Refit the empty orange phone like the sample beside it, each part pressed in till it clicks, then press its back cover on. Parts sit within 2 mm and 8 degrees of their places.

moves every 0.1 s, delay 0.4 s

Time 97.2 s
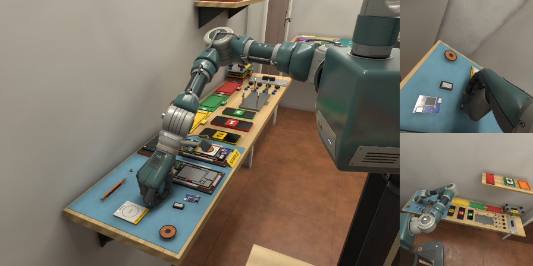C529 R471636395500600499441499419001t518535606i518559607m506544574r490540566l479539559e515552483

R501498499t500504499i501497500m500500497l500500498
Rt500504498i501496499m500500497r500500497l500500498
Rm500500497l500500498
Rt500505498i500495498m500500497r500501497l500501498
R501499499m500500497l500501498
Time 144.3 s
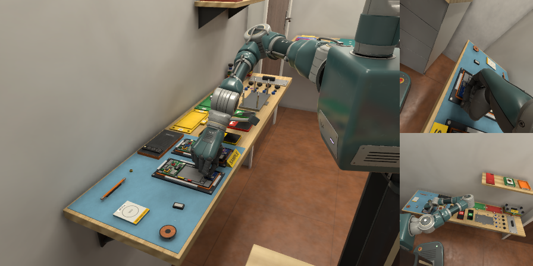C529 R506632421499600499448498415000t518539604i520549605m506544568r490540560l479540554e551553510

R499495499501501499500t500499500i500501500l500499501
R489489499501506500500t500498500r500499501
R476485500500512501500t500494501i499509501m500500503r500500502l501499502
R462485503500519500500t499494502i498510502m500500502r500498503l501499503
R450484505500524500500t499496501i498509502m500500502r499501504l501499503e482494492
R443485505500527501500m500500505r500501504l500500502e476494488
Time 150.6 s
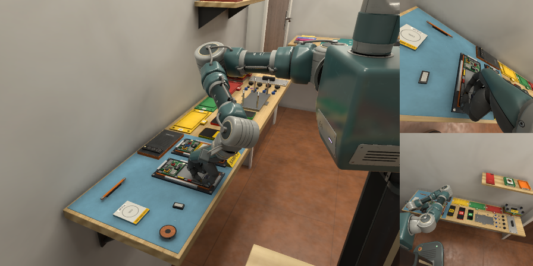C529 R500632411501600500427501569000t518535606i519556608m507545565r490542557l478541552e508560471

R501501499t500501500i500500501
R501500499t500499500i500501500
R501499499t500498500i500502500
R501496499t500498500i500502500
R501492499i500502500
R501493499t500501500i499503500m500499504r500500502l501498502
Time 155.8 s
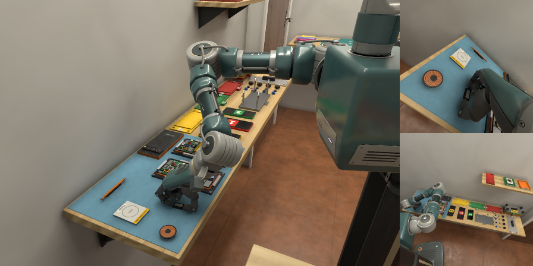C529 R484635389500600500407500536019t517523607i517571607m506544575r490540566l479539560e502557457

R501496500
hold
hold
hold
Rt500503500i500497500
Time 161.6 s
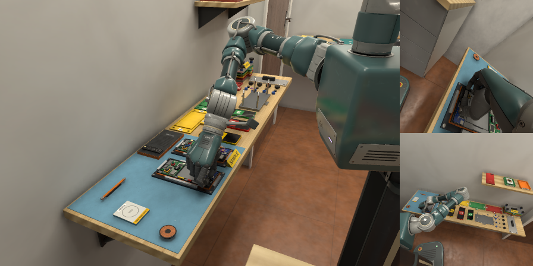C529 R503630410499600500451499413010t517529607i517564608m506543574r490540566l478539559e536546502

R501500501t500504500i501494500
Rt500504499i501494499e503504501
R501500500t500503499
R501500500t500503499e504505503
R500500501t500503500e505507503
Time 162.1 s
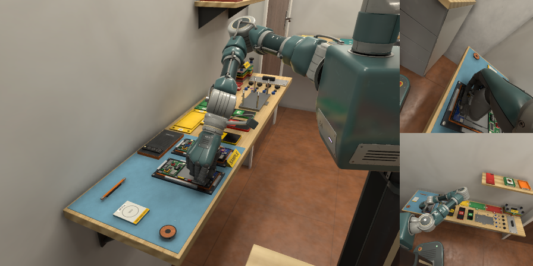C529 R503630410500600500451500413002t517533607i518556609m506543574r490540566l478539559e536546502

R498502499t500503500i500499500e501505501
R497504498t500504500e497502498
R500505499t500504500e499503499
R504507501501500500500t500504500e503505503
R503515502t500504500
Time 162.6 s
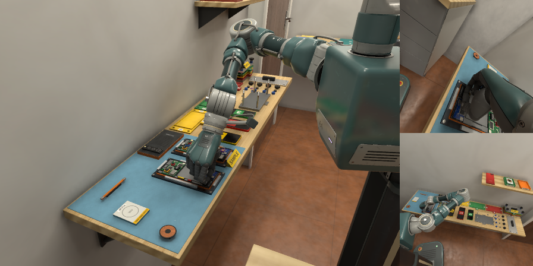C529 R503630411500600500451500413000t517538606i519552608m506543574r490540566l478539559e538548503

R501522502t501503498i501496499m500500499
R500523502t502513493i502487493m500500497r500500498l501500498
Rt504521487i504481487r500500497
Rt504524486i504479486m500500497l501500497
Rm500500497r500500497
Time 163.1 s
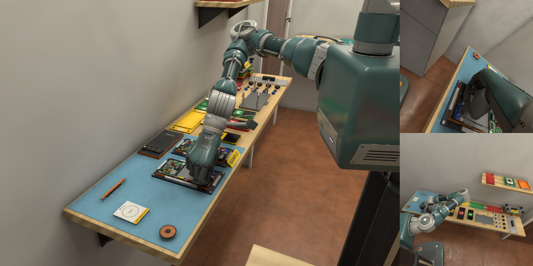C529 R503631411499600500451499413000t517540605i519551606m506543574r490540566l478539559e538549503

R501519503m500500497r500500497l500500498
R500509503m500500497r500500497l500500498
R500500502
R500500500t505523485m500500497r500500497l500501498
R501502498t505523483i505479483m500500497l500501498
R501504500t505524481i505478481m500500497r500501497l500501498
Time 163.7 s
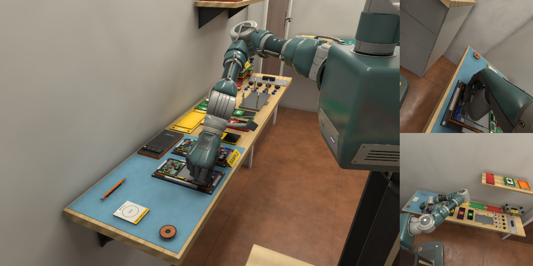C529 R503631411498600499451498413000t517540603i520550604m506544569r490540562l479539556e537550503

R500505503m500500497l500501498
Rm500501498
Rr499501499l500501499
R500500499500500500500m500501499
R501500499t505525481r499502499
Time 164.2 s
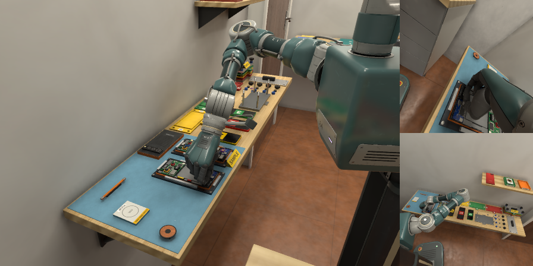C529 R502630411499600500451500413000t517541605i520550607m506544565r490540558l479540553e537549503

Rt505524481i505479481
Rt505521483i505482484
Rt504519484i504484485m500500501
Ri505484485
Rt504518485i505485486m500501498r500501498l500501498
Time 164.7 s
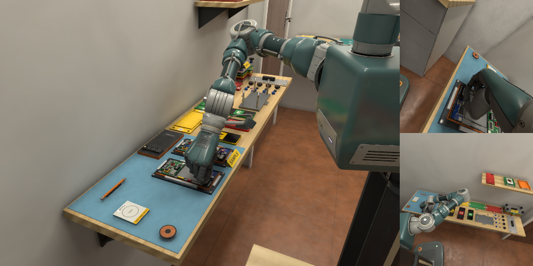C529 R502630411499600500451499413000t517541606i520550607m506545563r490542556l478542551e538549504

Rt503516487i504487488m500500498l500500499
R502499498t503509492i503493493m500499501r500499501l501499501
R502497498500499500500t501497498i501505499m500498507r500498507l501497506
R502491498500497500500t500490501i499512502m500499509r500497510l501497509
R501484499500495500500t500489502i499512503r500499506
R501478499501496500500t500493502m500500506
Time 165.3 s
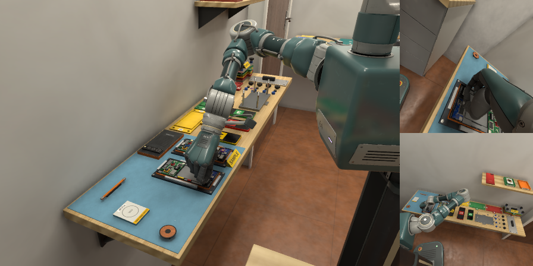C529 R502630411499600500451500413000t517541605i519551606m506545561r490543554l478542550e538549504

R501478499t500498501i500502501m500500505r500500502
R501486498500499499500t500501499i500499500m500500503
Rt500502500i500498500r500500502
R500500499500500500500r500500501
Ri500498500
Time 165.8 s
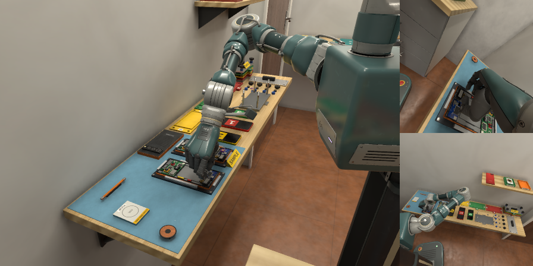C529 R503624411499600500455500410007t517531605i519563608m506544571r490541563l479539559e539544504

hold
R501501498t500501501i500497500
R501507499t500503501i500495500
R500513499
R499519499t500503500i500495500e495507499
R499519499t500502500i500495500
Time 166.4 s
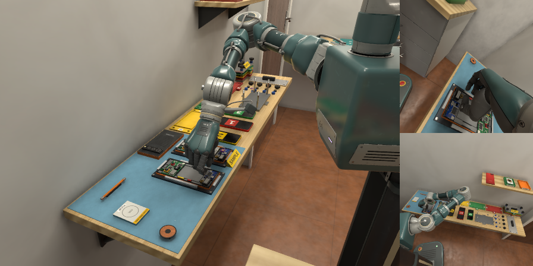C529 R503621411500600500456500410004t517533606i519560608m506544574r490540566l479539559e540542504

R500513499t500502500
Rt500503500
Rt500504499
Rt500505499
R501500499t500501499i500499499
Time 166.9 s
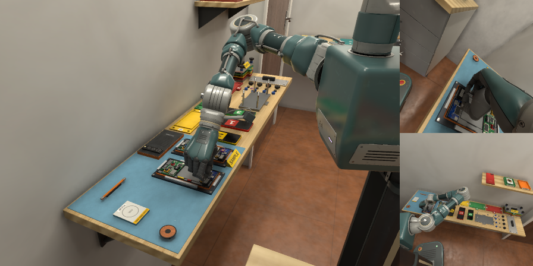C529 R502628411500600500456500410000t517537607i519554608m506544574r490540566l479539559e537545503

R501503499t501507496i502491495m500500499r500500499l500500499
R501506499t501502498i501496497m500500497r500500497l501500497
R500506499t501501499i501497498m500500497
R501505499i500498499m500500497r500500497l501501497
R503504499i500499500m500500497r500501497
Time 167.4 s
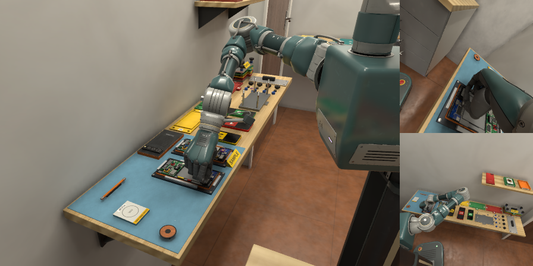C529 R502629411500600500456500410000t517540607i519553609m506544574r490540566l479539559e537546503

Rt502512493i502490494r500501498l500501499
Rt503521486i504482487m500500497r500501498l500501499
R503503500t504525482i505478482m500500497r500501497l500501498
R503502500m500500497
R502500500m500500497r500501497l500501498
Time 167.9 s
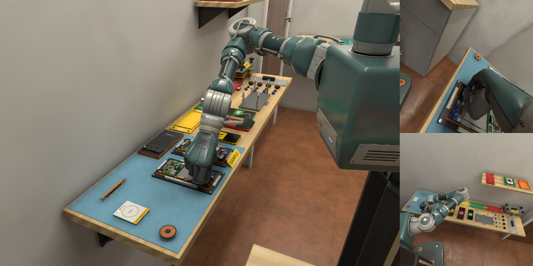C529 R502630411500600500456500410000t518539605i519550606m507544570r490541562l479540556e537547503

Rt504524481l500501498
Rm500501498r500501498
Rt504523483i505480483
Rt503519486i504483486m500500497r499501498l500501498
Rt502515489i503487490m500501497r499501498
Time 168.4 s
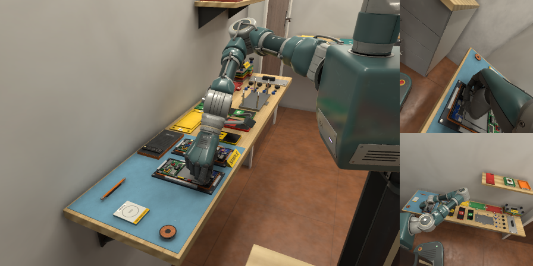C529 R503630411500600500456500410000t517541606i520550607m507544565r490542558l479541553e537547503

Rt502511492i503491493r500501498
R502500500t501507494i501494495m500501497r500501498l500501498
Rt501502498i501499499r500501498
R500501499t500499499i500501500m500501500r500501500l500499500
R498503498m500499504r500499503l501498503
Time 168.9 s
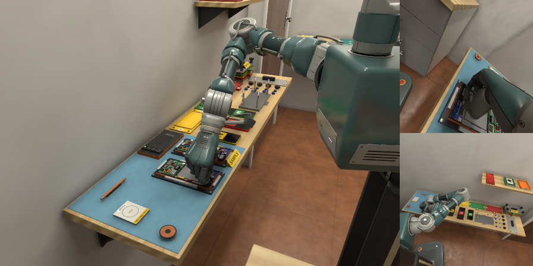C529 R503630411500600500456500410000t517541606i519550607m507545561r490543555l478543550e537547503

R501504499m500499506r500498504l501498504
R504506501i500501501m500498506r500498504l501498504
R503513501t502510495i502493496m500499505r500499504l501499503
R500520501t503519488i503484490m500500502r500500502
R499521502t505525484i505480486m500501499r500500499l500501499
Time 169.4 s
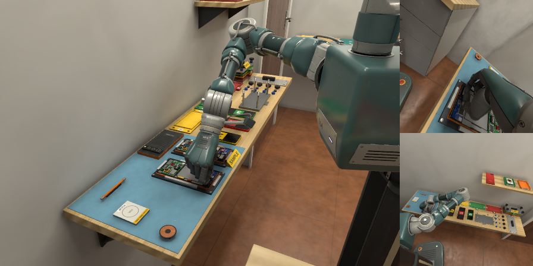C529 R502631411500600500456500410000t517539605i520551605m507545562r490543555l478542550e537547503

Ri505480487m500500497
Rt504525486m500500497r500501497l500501498
Rm500500498
R499517503t504524486l500500499
R499506502t503518492i503487493m500500502r500499501l501499501
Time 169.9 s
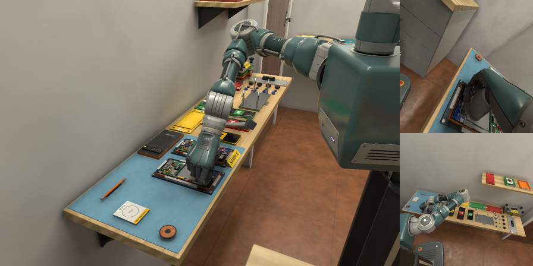C529 R503632411499600498456498410000t518539602i520550603m507544566r490542559l478541553e537549503

R499494501t501504500i500501501m500497504r500498504l501499504
R499489500t500492504i498512503m499499506r500498508l501498507e502489501
R500485499t500489504i498513503e502487500
R502483499t500490503i498510502m500500503l500499504
R502483499t500496500m500500502r500500502
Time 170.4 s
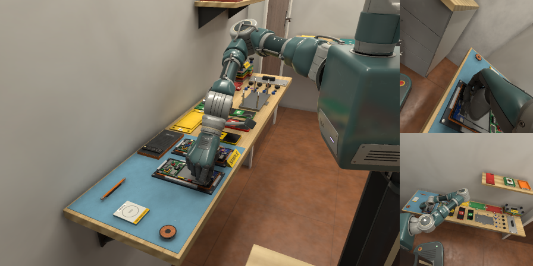C529 R503631411500600499456499410000t517540604i520551605m507544565r490542557l478541552e537548503

R501489499t500499499m500500502
Rm500501504
Rm500500502
Rm500500502
Rm500501501
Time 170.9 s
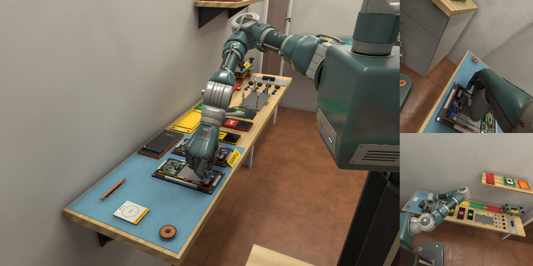C529 R503624411500600500456500410008t518530607i518563608m506543570r490540565l479539559e538543503

Rm500501501
B500498499
B498493497
B496485493
B493476488
B491468483
B489462480
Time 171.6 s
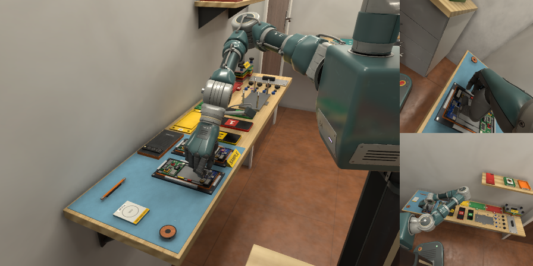C529 R502623411500600500456500410008t517530606i518564608m506544574r490540566l479539559e539543504

B488456478
B487452476
B486449474
B485447473
B484445472
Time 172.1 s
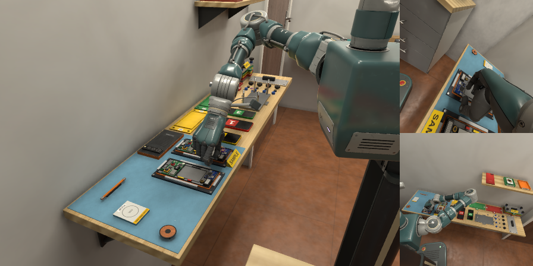C529 R509623428500600500452500412008t517530606i518564608m506544574r490540566l479539559e550543519

B484446472
B484447473
B486450475
B487454477
B489460479
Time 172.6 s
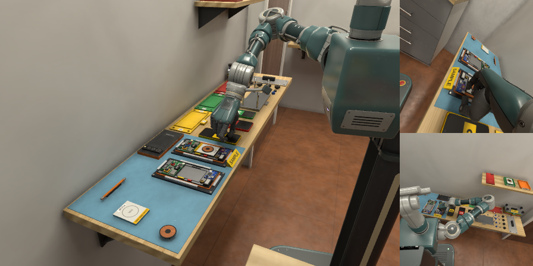C529 R522623458500600500445500417008t517530606i518564608m506544574r490540566l479539559e572543548

B490466482
B492473486
B495480490
B497488494
R500500498
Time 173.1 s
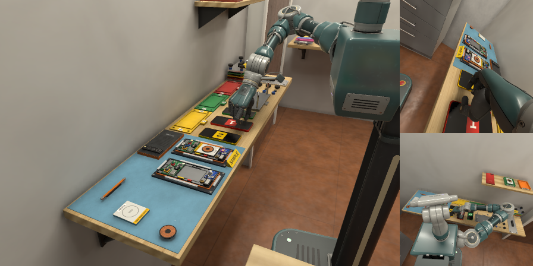C529 R540623492500600500437500423008t517530606i518564608m506544574r490540566l479539559e597543573

hold
hold
hold
hold
hold
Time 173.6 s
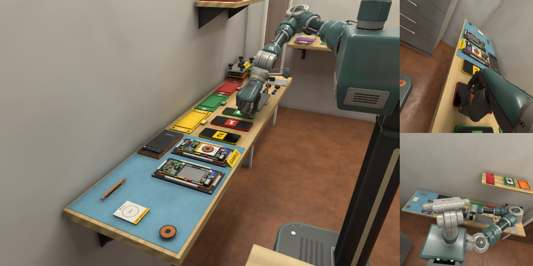C529 R547623503500600500434500425008t517530606i518564608m506544574r490540566l479539559e606543582

hold
hold
R502496512500499500500e518506505
R503491528500498500500e535505509
R505486548500496500500
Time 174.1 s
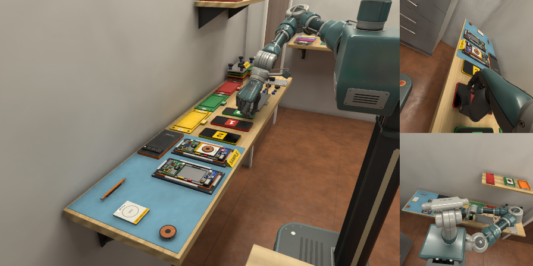C529 R547623502500600500434500425008t517530606i518564608m506544574r490540566l479539559e606543582

R506481559500495500500
R506479564500494500500
R506479564500493500500
R506479565500493500500
R506481566500494499500
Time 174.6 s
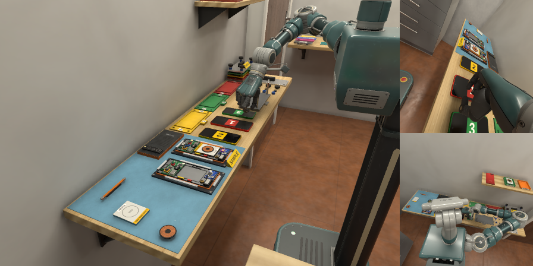C529 R548620513500600500436500423008t517530606i518564608m506544574r490540566l479539559e619544585

R506494566501494499500
R505509565501494500500e502501499
R505523566501494500500
R504529564501494500500
R504529552501495500500
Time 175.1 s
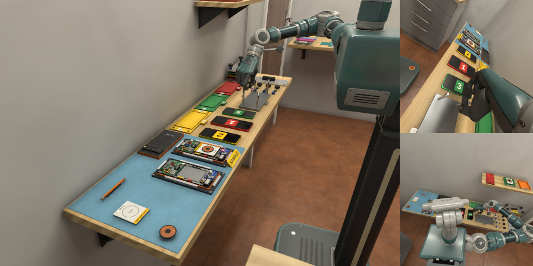C529 R551610548499600499444499417008t517530606i518564608m506544574r490540566l479539559e641549585

R503521537501497500500
R502510519
R501503505501499500500
hold
hold
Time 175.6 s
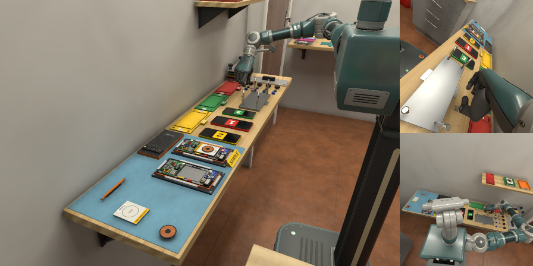C529 R554621581500600499453499412008t517530606i518564608m506544574r490540566l479539559e638550585

hold
hold
R497512498500506500500
R494524498500510500500
R495529498500508499500e491505499
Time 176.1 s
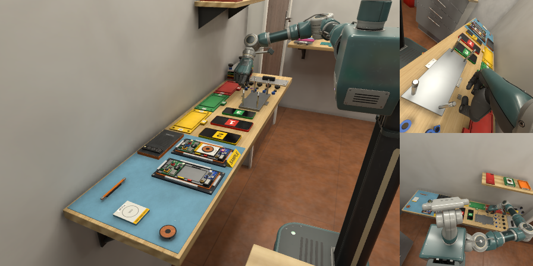C529 R555624586500600500454500411008t517530606i518564608m506544574r490540566l479539559e636551586

R498525498
R500517498
R501510499
R500503499
hold
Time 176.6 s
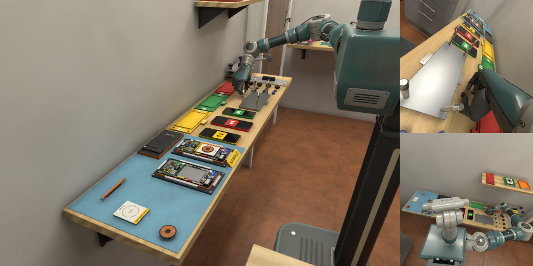C529 R553633586501600500446500416008t517530606i518564608m506544574r490540566l479539559e634552586

Ri500500501
hold
Rt500502500i500498501
R501500499t500505500i500496501
R501498499
R502498499i501496501
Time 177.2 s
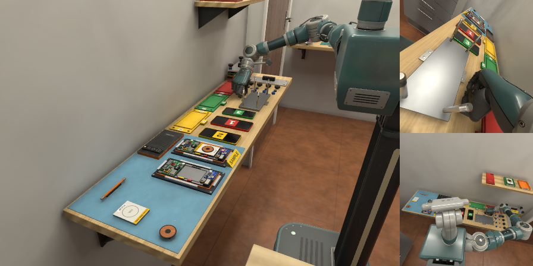C529 R553636585500600500445500416008t518530606i518563607m506544574r490540566l479539559e632553586

R502498499t500501500i500500501
Rt500499499i500498499
Rt500501498i500496497m500500497r500500498l500501498
Rr500500497l501500497
R500497499t500503499i500496499m500500497l501500497
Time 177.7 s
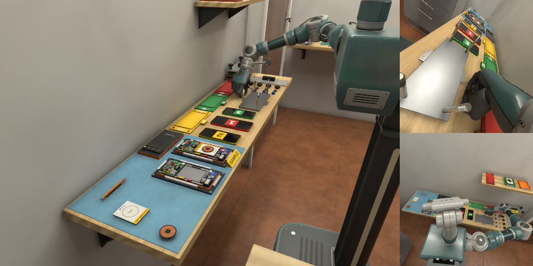C529 R553636585501600500445500416003t518534606i518560608m506544574r490540566l479539559e632553586

R500492499t501504499i501496499m500500497r500500497l500500498
R501488498t501505498i501495498m500500497r500500497l500500498
R501490498t500506497i501494497m500500497l500500498
Rt500507497m500500497r500500497l501501498
Rm500500497l501501498
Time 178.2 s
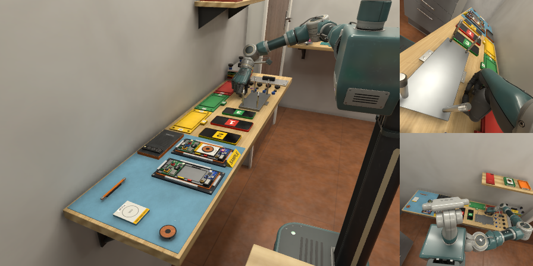C529 R553635586501600500446500416003t518534606i518559608m506544571r490540563l479539556e633553586

Rm500500497r499501497l500501498
R500499497m500500497l500501498
R495498487
R488496473
R481495456m500501499r500501499l500501499
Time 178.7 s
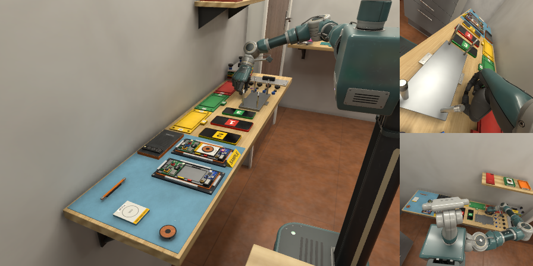C529 R553632585500600500446500416003t518534606i518559608m506544566r491540559l479540554e634552586

R476493444
R473493437
R472493437500499500500e470493498
R472494437e465492497
R473494438e461489494
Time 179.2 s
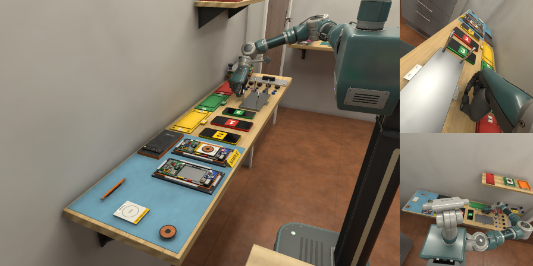C529 R547631573501600500446500416003t518534606i518559608m506544563r490542557l478542551e632552586

R474495437500499501500
R473495438
R472495437e450491483
R472496437e448487478
R473497437e447489473
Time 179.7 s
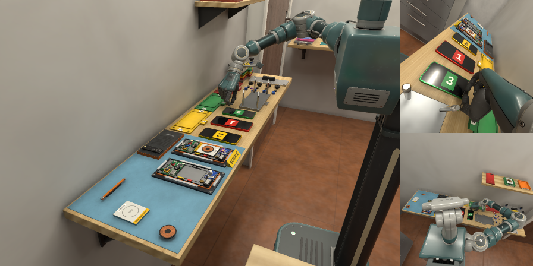C529 R532628541501600500447501416003t518534606i518559608m506545563r490542556l478542551e615548584

R473498437500499500500e450492470
R473498437e450492464
R473499437e452494460
R473500438e455496456
R473501438e458501453
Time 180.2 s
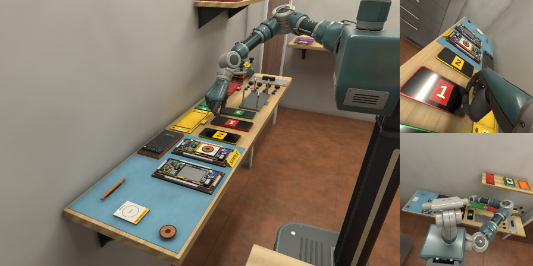C529 R518626512501600500447501415003t518534606i518559608m506545563r490542556l478542551e589542574

R473501438500499501500e462505451
R474501437e467514453
R474503437e471520452
R473503438e474521448
R473503438499499501500
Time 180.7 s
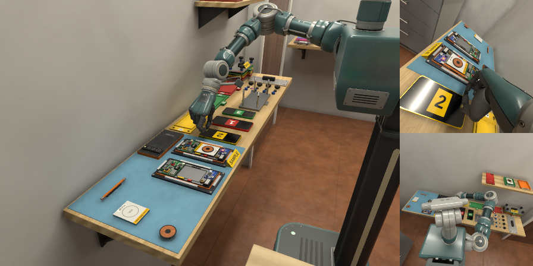C529 R502627477501600500448501414003t518534606i518559608m506545563r490542556l478542551e564539553

R474503440
R479503451
R485502465
R492501482e499530485
hold
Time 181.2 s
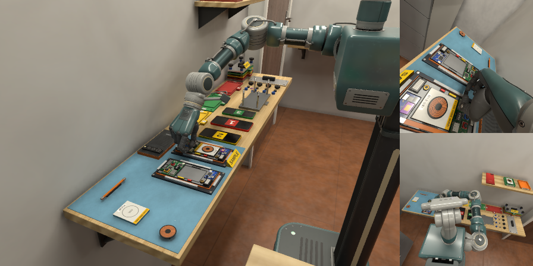C529 R487628445501600500450500413003t518534606i518559608m506545563r490542556l478542551e549548526

hold
hold
hold
hold
R503502499500499500500
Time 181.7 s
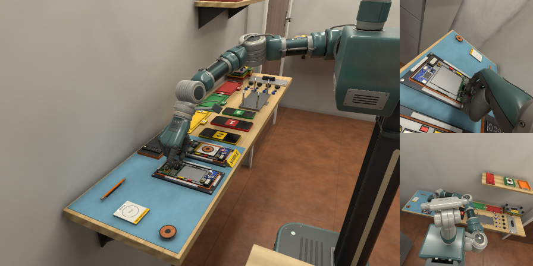C529 R481629432500600500450500413003t518534606i518559608m506545563r490542556l478542551e546560511

R505505497e500509498
R504506497500499500500e502512500
R502505499e500511498
Re500507499
Rt501508496i501495499r500501499
hold
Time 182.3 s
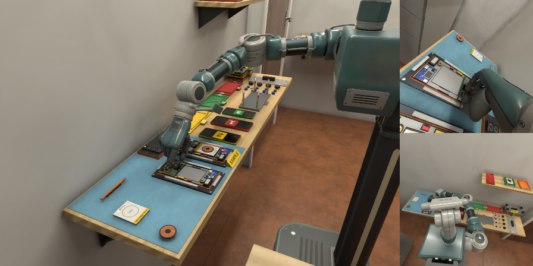C529 R482630432500600500451500413003t518534606i518559608m506545563r490542556l478542551e546561512

hold
Rt500504498i500497499
R502501500t500499500i500500499r500499500e500506499
Ri500501499e501509500
R501499500t500498500i500502500
